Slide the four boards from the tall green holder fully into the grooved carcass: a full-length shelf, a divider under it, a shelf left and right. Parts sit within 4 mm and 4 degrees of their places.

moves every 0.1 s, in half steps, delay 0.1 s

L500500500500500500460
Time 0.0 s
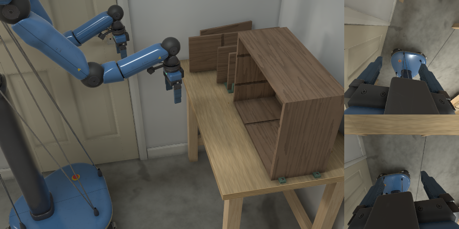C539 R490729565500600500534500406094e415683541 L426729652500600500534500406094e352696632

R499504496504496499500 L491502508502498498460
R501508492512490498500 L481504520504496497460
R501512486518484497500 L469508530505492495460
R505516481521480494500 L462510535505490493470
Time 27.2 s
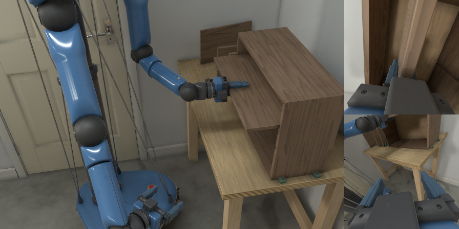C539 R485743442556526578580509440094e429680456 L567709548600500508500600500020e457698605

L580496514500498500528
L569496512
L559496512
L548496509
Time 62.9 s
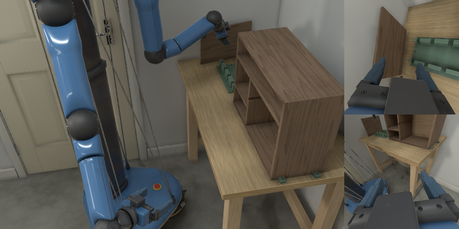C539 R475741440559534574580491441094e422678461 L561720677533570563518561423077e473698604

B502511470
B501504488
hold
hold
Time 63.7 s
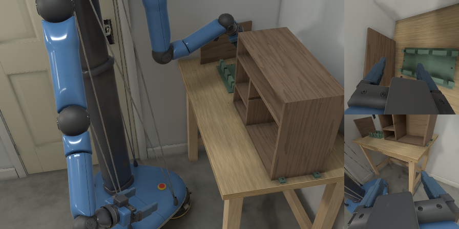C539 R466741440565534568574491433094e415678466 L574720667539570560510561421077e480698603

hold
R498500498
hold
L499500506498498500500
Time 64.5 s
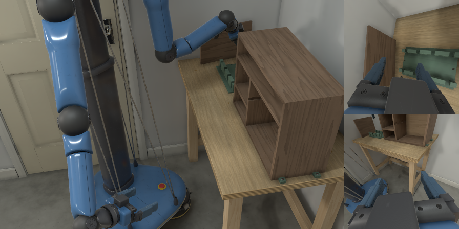C539 R466741440565534568574491433094e415677466 L574719673537574556513556418077e484698605

L493492583472486503500
L489488583470486503500
L485486584470486501500
L483484583470488501500
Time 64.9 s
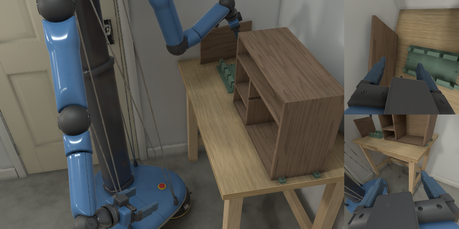C539 R466741440565534568574491433094e415677466 L573718690530585543521538410077e497695618

L484484576472490501500
L484484568474490501500
L486486555480492502500
L488486543484494501500
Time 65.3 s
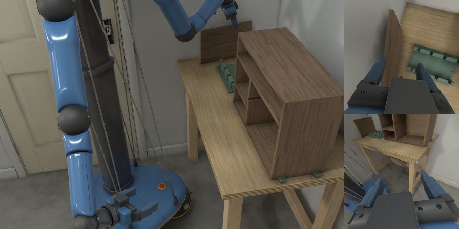C539 R466741440565534568574491433094e415677465 L570715707526593525528518406077e506687635

L492492522
hold
L500500498
hold
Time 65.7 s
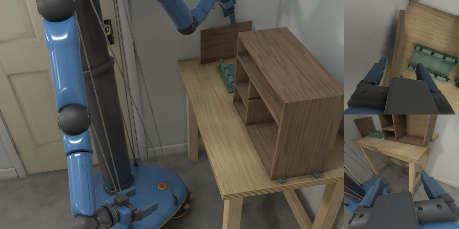C539 R466741440565534568574491433094e415677466 L568713713525595519531511405077e507683642

hold
hold
L500502502
L502502502
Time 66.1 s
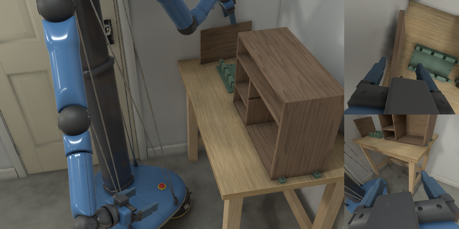C539 R466741440565534568574491433094e415677466 L568713713525595519531511405077e507683641

hold
hold
L498504500498500502500
L496522501496498511500
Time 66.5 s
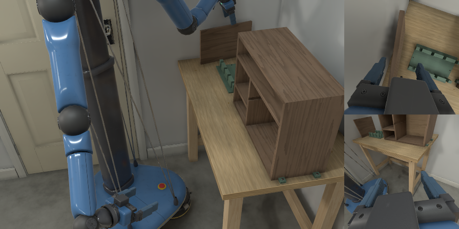C539 R466741440565534568574491433094e415677466 L568713713525595519531511405077e508683642

L494544503493496520500
L492558503491496526500
L491566504491498530500
L493568505493498526500
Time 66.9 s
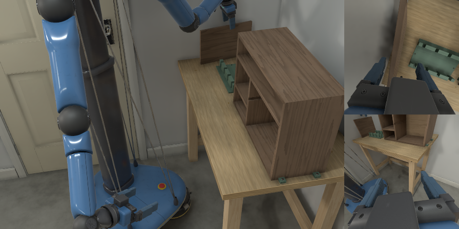C539 R466741440565534568574491433094e415677466 L567722713512598515531511406077e511681644

L493570505493498520500
R500500500 L495566505
L497558507
L497544505500500500500
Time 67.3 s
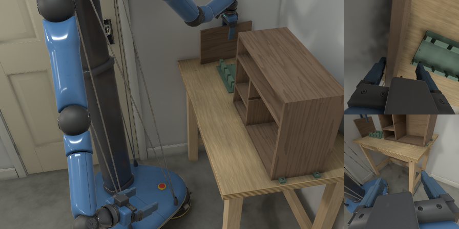C539 R467741440565534568574491433094e415677465 L566737715497599510531511405077e516676648

L498530502
L498516502
hold
hold
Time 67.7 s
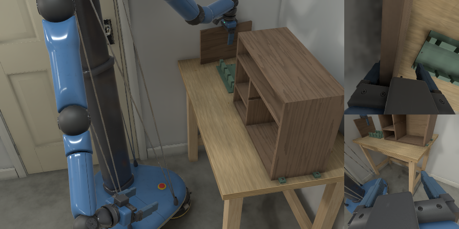C539 R467741440565534568574491433094e415677465 L565745715497599510531511405077e516675649

L500500500500500500460
L500500500500500500460
L500498500500500500460
hold
L500500500500500500460
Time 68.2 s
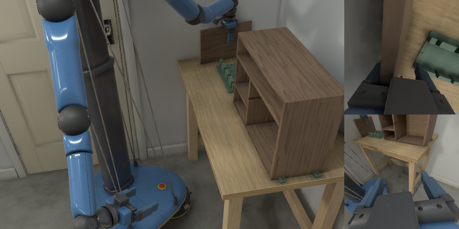C539 R467741440565534568574491433094e415677465 L565744716497599510531511405065e516675649

L500500500500500500460
L500500500500500500463
hold
hold
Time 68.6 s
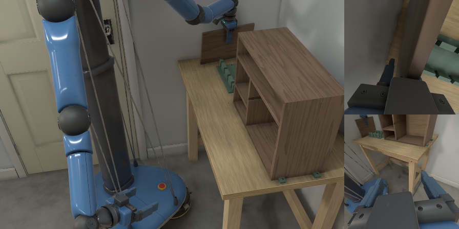C539 R467741440565534568574491433094e415677465 L565745716497599510531511405028e516675649

hold
L500496500
L500484500
L500466500
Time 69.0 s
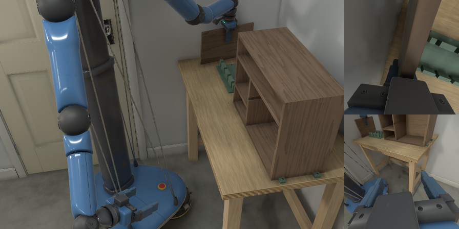C539 R467741440565534568574491433094e415677465 L565744715497599510531511405019e516675649

L500446500
L501434496504500499500
L505432481508500497500
L510436468511500496500
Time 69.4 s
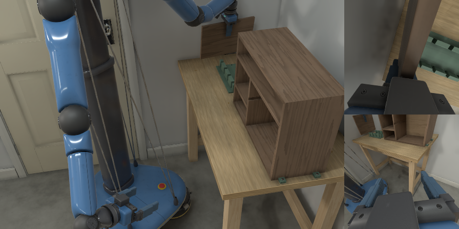C539 R467741440565534568574491433094e416677466 L566734715497599512531512406019e516676648

L509450460514500497500
L507460462512500498500
L504478477506500497500
L501490494
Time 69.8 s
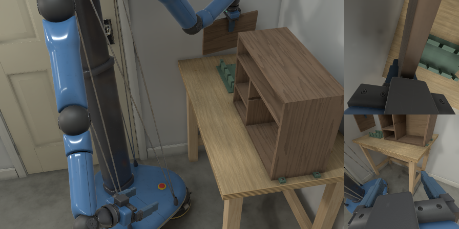C539 R467741440565534568574491433094e415677466 L568724707500598520531519407019e513682639

hold
L498494502502500500500
L500494500
L501492494
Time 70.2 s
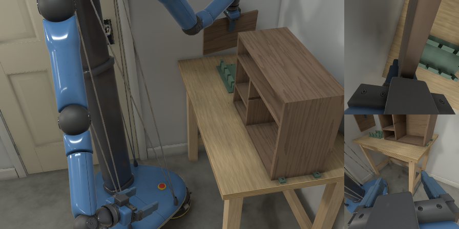C539 R467741440565534568574491433094e416677465 L567724707500598520531519407019e513683639

L505480475510502500500
L508466454518504499500
L508454433524504496500
L504446420528504495500
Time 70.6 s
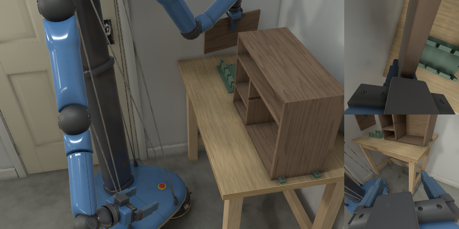C539 R467741440565534568574491433094e415677465 L569720700501596529530528409019e512685633

L496440413528504495500
L492438412527504493500
L488436413527504491500
L484438411524504489500
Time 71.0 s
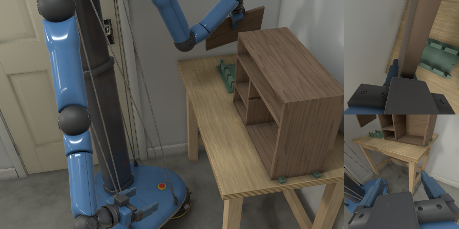C539 R467741440565534568574491433094e415677465 L568707681507587549529545415019e504692619

L482438412524504489500
L482438412526506489500
L481438410526508489500
L481440408526508489500
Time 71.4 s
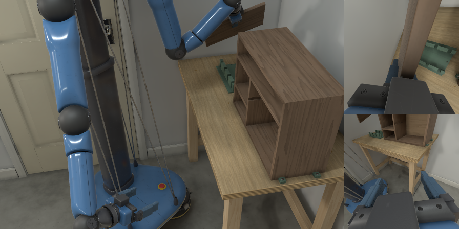C539 R467741440565534568574491433094e415677466 L565694662516575564530558424019e494696608

L481440408528510489500
L483442408530512488500
L483444408530516486500
L481448408532518486500
